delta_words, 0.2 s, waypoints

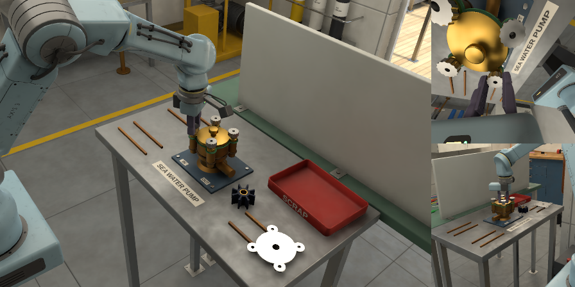R -32 598 847, 0 100 0, -35 0 -94, 25. Base. Camera 717, 3 60 80, 100 -4 0

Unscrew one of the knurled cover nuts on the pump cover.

R up 2 tipaway 0 open 10 B500500500
